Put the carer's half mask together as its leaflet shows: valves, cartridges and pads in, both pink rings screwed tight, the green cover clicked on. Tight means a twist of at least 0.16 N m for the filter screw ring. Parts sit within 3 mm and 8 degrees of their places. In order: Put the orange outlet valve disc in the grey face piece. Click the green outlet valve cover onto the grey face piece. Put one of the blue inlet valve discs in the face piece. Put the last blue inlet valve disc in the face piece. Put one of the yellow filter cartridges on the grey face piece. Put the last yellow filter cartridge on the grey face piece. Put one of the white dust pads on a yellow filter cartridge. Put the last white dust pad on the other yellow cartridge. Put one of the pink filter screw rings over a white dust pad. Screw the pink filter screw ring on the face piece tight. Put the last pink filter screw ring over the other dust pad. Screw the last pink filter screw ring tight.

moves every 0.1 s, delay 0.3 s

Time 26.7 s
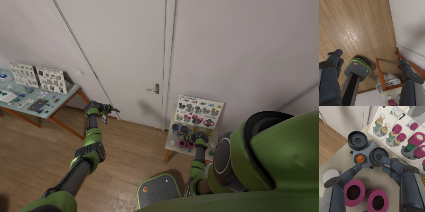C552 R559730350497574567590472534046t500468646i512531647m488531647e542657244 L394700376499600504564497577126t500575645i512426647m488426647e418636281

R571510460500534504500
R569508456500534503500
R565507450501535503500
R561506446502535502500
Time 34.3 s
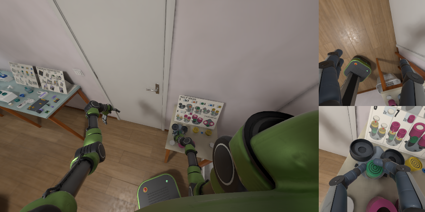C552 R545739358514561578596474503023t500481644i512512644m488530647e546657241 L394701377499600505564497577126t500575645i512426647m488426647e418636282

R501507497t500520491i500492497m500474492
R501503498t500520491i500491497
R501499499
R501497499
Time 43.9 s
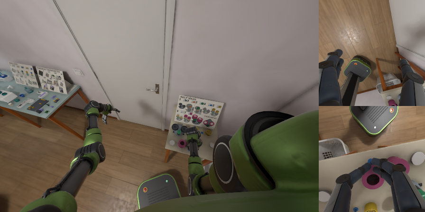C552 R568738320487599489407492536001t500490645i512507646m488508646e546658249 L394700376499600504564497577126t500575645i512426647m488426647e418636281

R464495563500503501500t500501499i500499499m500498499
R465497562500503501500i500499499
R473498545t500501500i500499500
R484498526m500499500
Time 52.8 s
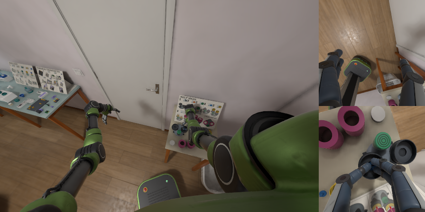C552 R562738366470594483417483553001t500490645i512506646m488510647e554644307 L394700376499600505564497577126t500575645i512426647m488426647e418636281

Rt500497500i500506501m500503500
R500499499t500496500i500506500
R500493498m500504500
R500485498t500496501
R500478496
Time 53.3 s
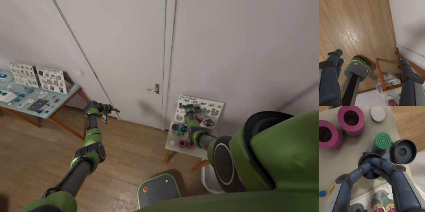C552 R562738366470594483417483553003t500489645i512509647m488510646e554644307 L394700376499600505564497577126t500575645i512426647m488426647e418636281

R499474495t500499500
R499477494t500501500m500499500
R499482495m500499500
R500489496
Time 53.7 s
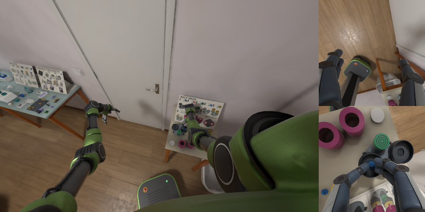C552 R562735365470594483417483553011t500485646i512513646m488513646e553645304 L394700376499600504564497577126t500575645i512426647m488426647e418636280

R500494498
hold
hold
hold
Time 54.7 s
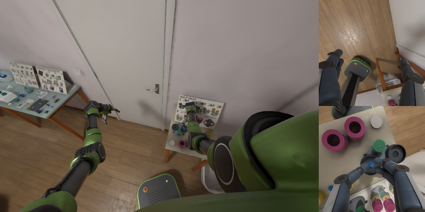C552 R561728364470594483417483553010t500486646i512513646m488513646e553648300 L394700376499600504564497577126t500575645i512426647m488426647e418636280

R521510513517536489500
R523512513517538488500
R524512512517540489500
R524513510516540490500
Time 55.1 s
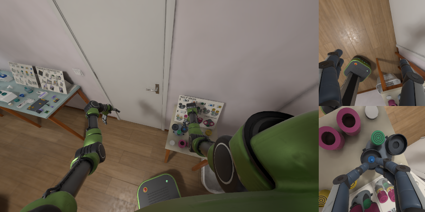C552 R565729367475597497426483566013t500484646i512515646m488514646e553649297 L394700376499600504564497577126t500575645i512426647m488426647e418636280

R524512508517541491500
R525511507517541491500
R524510504517541492500
R523510502516541493500
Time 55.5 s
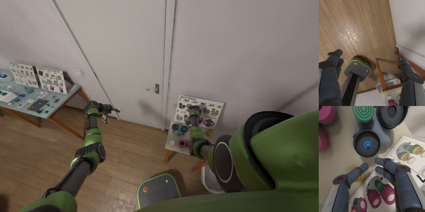C552 R573734372493597524461475589014t500484646i512515646m488515646e554651292 L394700376499600504564497577126t500575645i512426647m488426647e418636280

R522508500516541494500
R522507498516542495500
R521505497516542496500
R521504496516542498500
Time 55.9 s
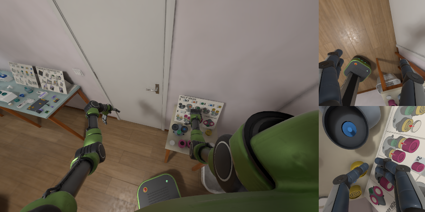C552 R580737374513592538494462592014t500484646i512515646m488515646e554653288 L394700376499600504564497577126t500575645i512426647m488426647e418636280

R520503495515542499500
R519502494515542500500
R519501494515543501500
R518500493514543502500
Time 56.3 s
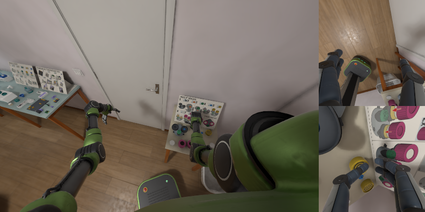C552 R588739374536584542531447579014t500484646i512515646m488515646e554654285 L394700376499600504564497577126t500575645i512426647m488426647e418636280

R517500492514543503500
R516499491514542504500
R516498491514542505500
R515497491514542506500
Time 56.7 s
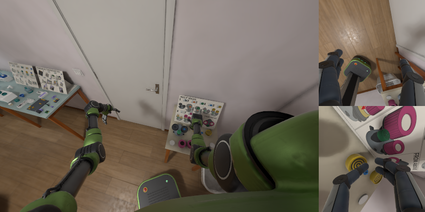C552 R594740372553578534561437548014t500484646i512515646m488515646e554654284 L394700376499600504564497577126t500575645i512426647m488426647e418636280

R515497491514542507500
R514498492514542507500
R514498492514541508500
R513497493514541509500
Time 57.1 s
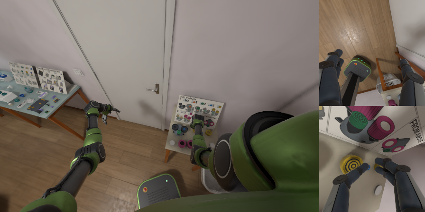C552 R599739370562577519577437506014t500484646i512515646m488515646e555654283 L394700376499600504564497577126t500575645i512426647m488426647e418636280

R512497492514541510500
R512497492513541511500
R512498492513541511500
R512498493513541512500
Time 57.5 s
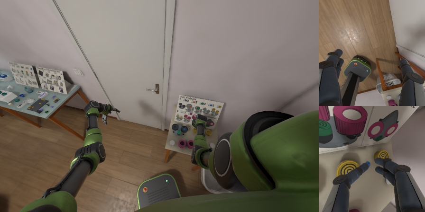C552 R604739367560580502575445462014t500484646i512515646m488515646e556654282 L394700376499600504564497577126t500575645i512426647m488426647e418636280

R511499493514541512500
R511499493514541513500
R510500493514540514500
R511500493514540515500
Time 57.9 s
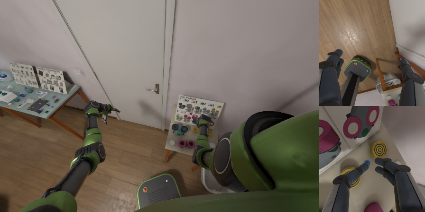C552 R608739364546588489552464422014t500484646i512515646m488515646e558654282 L394700376499600504564497577126t500575645i512426647m488426647e418636281

R510501493514539515500
R510502493514539516500
R510505493514539516500
R510508494514537516500
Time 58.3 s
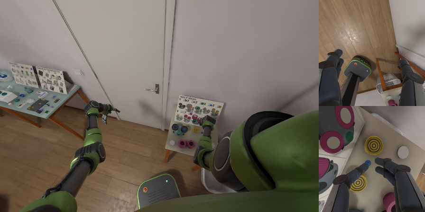C552 R610739362529595487522480404014t500484646i512515646m488515646e560655281 L394700376499600504564497577126t500575645i512426647m488426647e418636280

R508511495511530513500
R505512496508521509500
R503509498
hold
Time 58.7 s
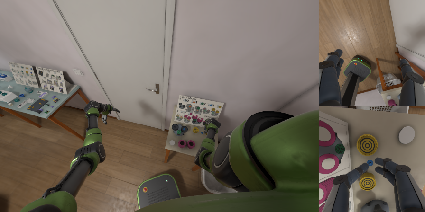C552 R613741361507600494482495402014t500484646i512515646m488515646e561655279 L394700376499600504564497577126t500575645i512426647m488426647e418636281

R500502499
hold
hold
hold
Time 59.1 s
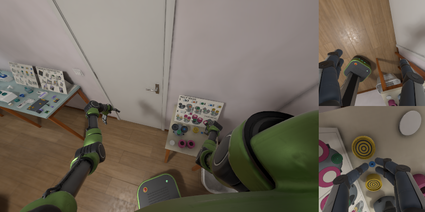C552 R614744360498600500465499406014t500484646i512515646m488515646e562655279 L394700376499600504564497577126t500575645i512426647m488426647e417636281

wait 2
R491505503
R484511506
R480517508
R483520506500501500500
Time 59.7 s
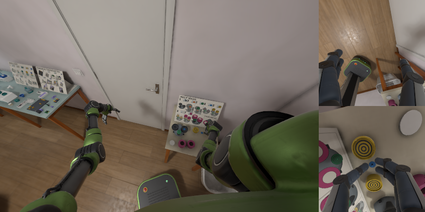C552 R614744360499600500465500406014t500484646i512515646m488515646e563655279 L394700376499600504564497577126t500575645i512426647m488426647e418636281

R489520504
R494517501
R498511500
hold
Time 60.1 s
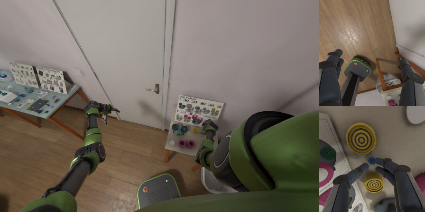C552 R608751363498600500464499407014t500484646i512515646m488515646e563654282 L394701376499600504564497577126t500575645i512426647m488426647e418636281

hold
hold
hold
Rt500504500i500496500m500497500
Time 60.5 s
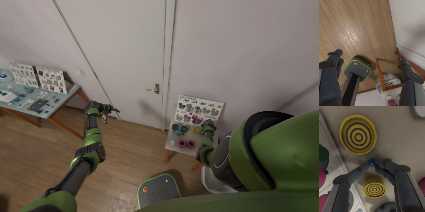C552 R608754363498600500464499407013t500484646i512515646m488515646e563653283 L394700376499600504564497577126t500575645i512426647m488426647e417636281

Rt500505500m500496500
Rt500505500i500495500m500496500
Rt500505500i500495500m500496500
Rt500501500i500500499m500496500
Ri500500499m500496500
Rm500496500
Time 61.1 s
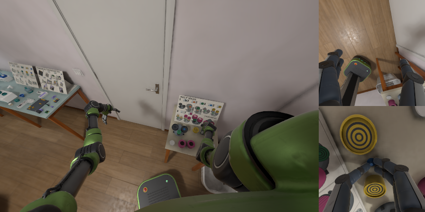C552 R608754363499600500464499407006t500488646i512512647m488511646e563653283 L394700376499600504564497577126t500575645i512426647m488426647e418636281

Rt500502499i500499500m500501500
Rt500503499i500498500m500501500
R500498499
R500497499
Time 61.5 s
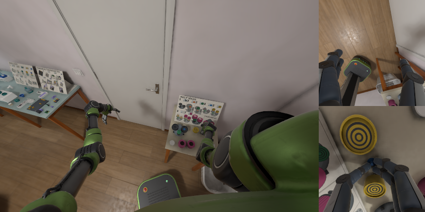C552 R608754363498600500464499407004t500489646i512513647m488507646e563653283 L394700376499600504564497577126t500575645i512426647m488426647e418636281

R500494499
R500490499i500497499
R500482499
R499473498
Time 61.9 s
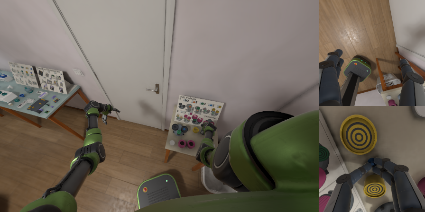C552 R608753363498600500464499407003t500491645i512513647m488508646e563653283 L394700376499600504564497577126t500575645i512426647m488426647e418636281

R499460499500499500500
R495451499
R483449501500495500500
R468453502500491500500
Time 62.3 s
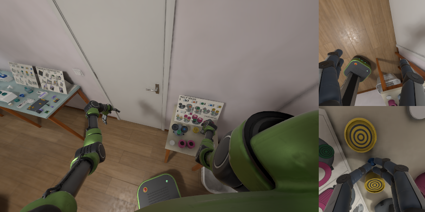C552 R608749363498600500464499407003t500491645i512513647m488508646e562654281 L394700376499600504564497577126t500575645i512426647m488426647e417636280

R452466504500486500500
R440480505499483501500
R433491506499481501500
R430497507500480501500
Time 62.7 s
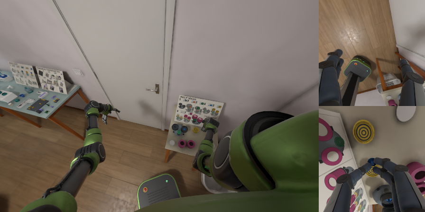C552 R602733364499600500469500405003t500491645i512513647m488508646e556657273 L394700376499600504564497577126t500575645i512426647m488426647e417636281

R429499507500479501500
R429500507500479501500
R428501507500479501500
R428501507500480501500
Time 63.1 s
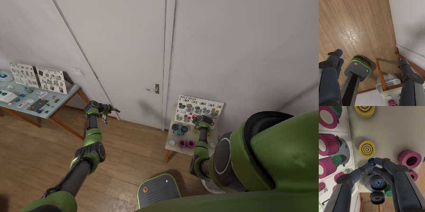C552 R585730366499600499486499401003t500491645i512513647m488508646e552657270 L394701376499600504564497577126t500575645i512426647m488426647e418636281

R431501507501480501500
R434502507500481501500
R441503506500483501500
R449506505500485501500
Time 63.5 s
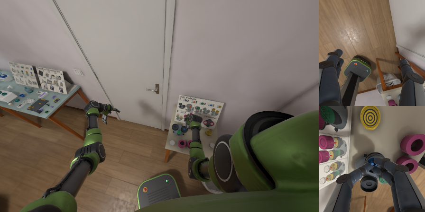C552 R563730369499600499509499400003t500491645i512513647m488508646e549658268 L394700376499600504564497577126t500575645i512426647m488426647e418636281

R465509502
R480511501501494500500
R491508500
hold
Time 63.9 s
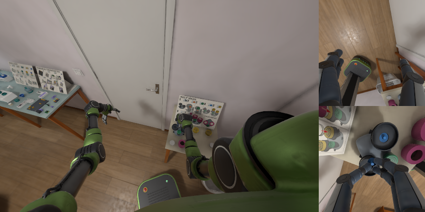C552 R543731371499600498528499404003t500491645i512513647m488508646e548657270 L394701376499600504564497577126t500575645i512426647m488426647e418636281

hold
R500500499500500501500
hold
hold
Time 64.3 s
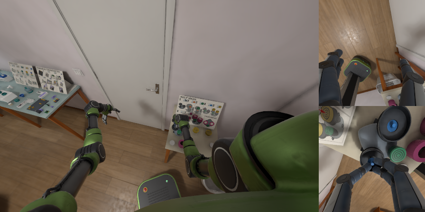C552 R538734372499600499533499406003t500491645i512513647m488508646e547657271 L394700376499600504564497577126t500575645i512426647m488426647e418636280

hold
R500504499
R499509499
R499512499
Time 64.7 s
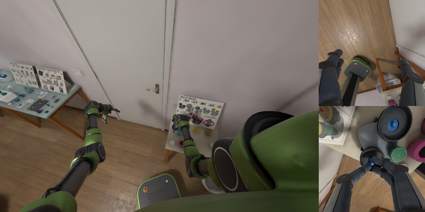C552 R538734372498600499533499405003t500491645i512513647m488508646e547657272 L394701376499600504564497577126t500575645i512426647m488426647e418636281

R499511498
R499507498
hold
R500501499
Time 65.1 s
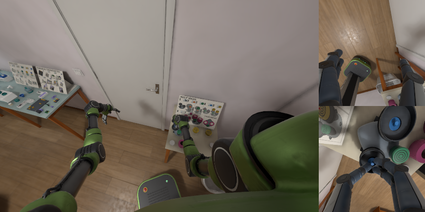C552 R538737372498600499533499405003t500491645i512513647m488508646e547657272 L394700376499600504564497577126t500575645i512426647m488426647e418636281

hold
hold
hold
hold
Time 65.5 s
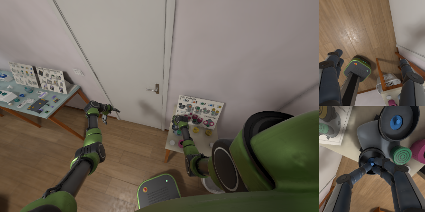C552 R538738372499600499533499405003t500491645i512513647m488508646e547657273 L394700376499600504564497577126t500575645i512426647m488426647e418636281

R500501499t500501500i500498499
Rt500498500m500502500
Rt500496500i500499499m500504500
R500499499t500495500i500499500m500505500
R500493499
R501486499t500497501
